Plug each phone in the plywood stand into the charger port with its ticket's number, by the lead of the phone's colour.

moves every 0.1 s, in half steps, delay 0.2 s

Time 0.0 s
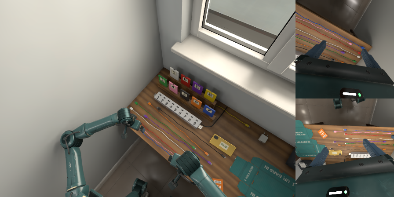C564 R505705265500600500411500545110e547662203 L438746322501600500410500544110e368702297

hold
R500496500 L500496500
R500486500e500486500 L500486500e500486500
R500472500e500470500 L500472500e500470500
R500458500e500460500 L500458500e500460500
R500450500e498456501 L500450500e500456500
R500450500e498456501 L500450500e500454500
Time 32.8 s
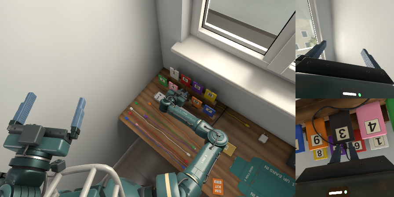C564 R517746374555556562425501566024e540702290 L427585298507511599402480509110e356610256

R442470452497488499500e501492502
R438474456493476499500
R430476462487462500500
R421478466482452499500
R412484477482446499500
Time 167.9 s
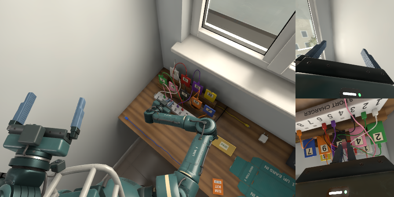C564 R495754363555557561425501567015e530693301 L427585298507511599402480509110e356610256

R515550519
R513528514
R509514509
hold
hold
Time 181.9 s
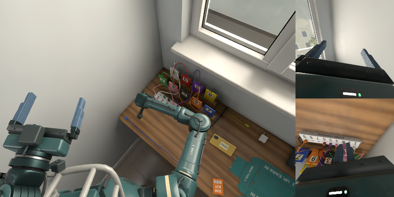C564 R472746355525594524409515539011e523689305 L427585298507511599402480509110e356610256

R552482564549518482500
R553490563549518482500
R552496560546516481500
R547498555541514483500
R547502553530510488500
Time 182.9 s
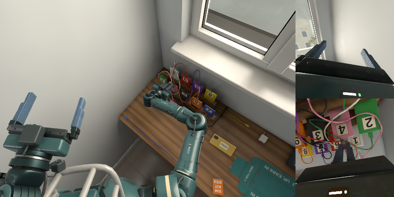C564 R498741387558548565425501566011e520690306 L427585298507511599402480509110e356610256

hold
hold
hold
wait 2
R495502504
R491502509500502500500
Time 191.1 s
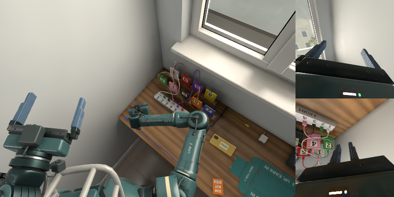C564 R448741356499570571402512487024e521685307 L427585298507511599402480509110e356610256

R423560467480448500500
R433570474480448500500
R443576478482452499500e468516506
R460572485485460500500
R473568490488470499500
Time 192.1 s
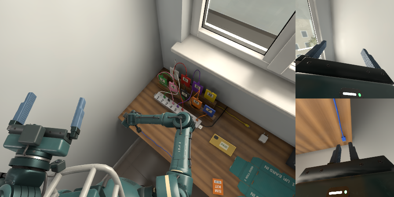C564 R420773345461587531437500423024e507694309 L427585298507511599402480509110e356610256

hold
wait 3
R499508503500500500509
R494516507500502500500
R488530512500506500500
R483538516500508500500
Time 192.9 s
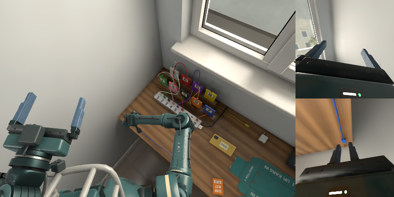C564 R420776345461587532437500423029e506696309 L427585298507511599402480509110e356610256

R485536516
R490526511e478510499
R494516507
R495508504
hold
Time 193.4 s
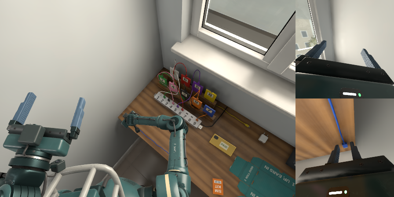C564 R416784349463587533433500425033e499701308 L427585298507511599402480509110e356610256

R500502500
R500500500500500500467
R500500500
hold
hold
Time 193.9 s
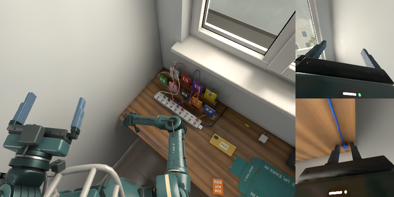C564 R416785349463587533433500425029e498702308 L427585298507511599402480509110e356610256

hold
hold
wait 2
R500500500500500500510
R500500500500500500506
hold
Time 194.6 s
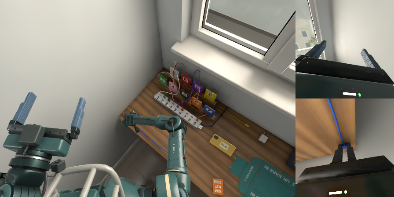C564 R416785349463587533433500425015e498702308 L427585298507511599402480509110e356610256

hold
R498502501
R495504504
R494506505
hold
R497504503501500502479
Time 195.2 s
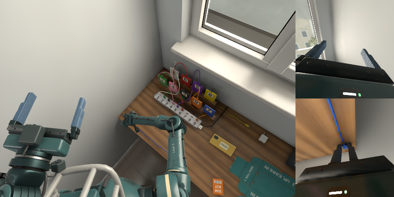C564 R415785350463587533433500425021e497702308 L427585298507511599402480509110e356610256

hold
hold
hold
hold
hold
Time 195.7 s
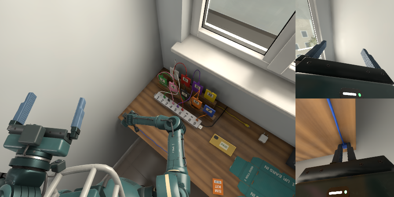C564 R415785350463586534433500425015e497702308 L427585298507511599402480509110e356610256

R501492497
R501476497
R505448497497498499500
R512424492495494498500
R524410485484484494500
R535404475476472491500
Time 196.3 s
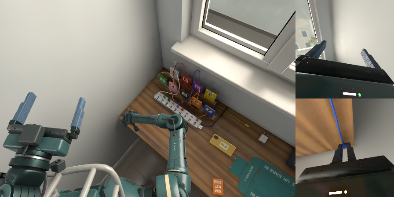C564 R416778349462587532434499425015e499699309 L427585298507511599402480509110e356610256

R555402461474460488500e552430503
R577406451477452484500e559438495
R599422448484446479500e570444485
R613442448491444476500
R621464453498446472500
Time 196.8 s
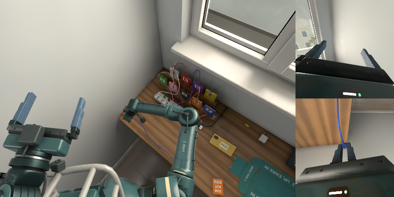C564 R430752340467594503461490409015e513682310 L427585298507511599403480509110e356610256

R623480461506448471500
R623496470514450467500e556468470
R618506479517452466500e550472470 Le499498503
R612514490520456462500e539478475
R607518499522460461500
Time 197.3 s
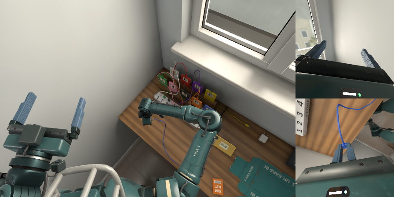C564 R462745330494600498506499400015e531672303 L427585298507511599403480509110e356611255

R600522507525462460500
R593524515527464459500
R587526522526466457500
R580526525526470455500
R572526528527472454500e503522501
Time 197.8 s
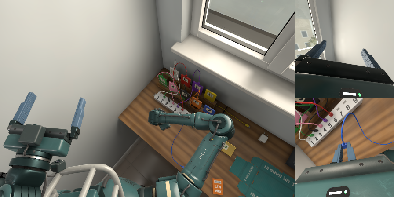C564 R489751331526594524543510411015e540669297 L427585298507511599402480509110e356609256

R566526533527472454500e501542502
R561528536527474454500e503558497
R557528538527478454500e501560497
R553532539524482460500e498554496
R549538539517488470500e500556491
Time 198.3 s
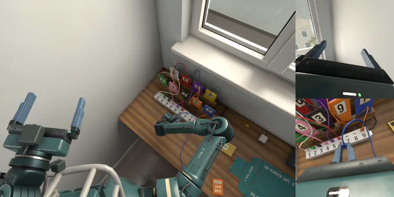C564 R508758340551567554569506428015e541678296 L427585298507511599402480509110e356610256

R540538534510494484500e507546486
R530534528
R517520518
R509510509
R502506504
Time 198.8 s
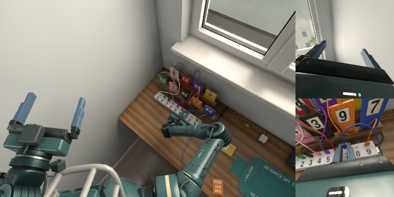C564 R519767348558550564575500433015e541690294 L427585298507511599402480509110e356610256

R501502502
hold
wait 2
R500504500499498498500
R501508502
R500512500
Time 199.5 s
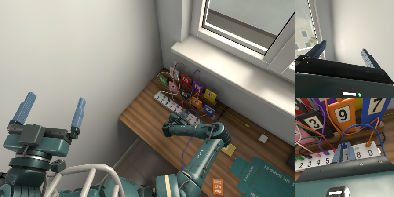C564 R520768349557551564575500433015e541691294 L427585298507511599402480509110e356610256

R500512500
R500510500
R500510500
R500508500
R500506500
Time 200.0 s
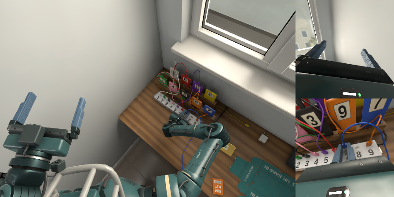C564 R520771349557551565575499434015e540692294 L427585298507511599402480509110e356610256

R500506500
R502508499
R502512499498500501500
R502518499496500502500
R501516502
